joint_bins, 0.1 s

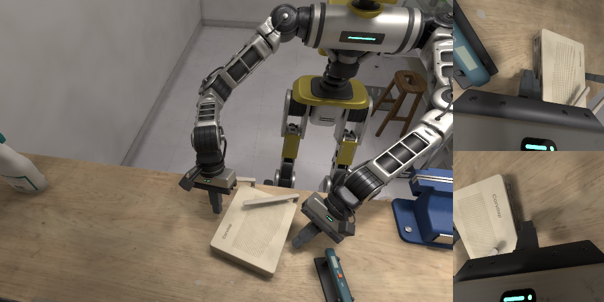R joints 45 42 -27 77 -125 87 27, 565 -342 18, 31 15 -94, -22 -95 -22, 0. L joints 81 -4 -105 44 -80 31 -155, 622 -129 12, 40 -55 -73, -43 -82 37, 0. Torso joints 441. Camera 936 -241 675, -66 -13 -74, -17 98 -2

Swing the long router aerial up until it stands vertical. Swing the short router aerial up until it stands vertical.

130 127 132 124 134 133 134 0 132 129 130 129 133 134 149 0 128
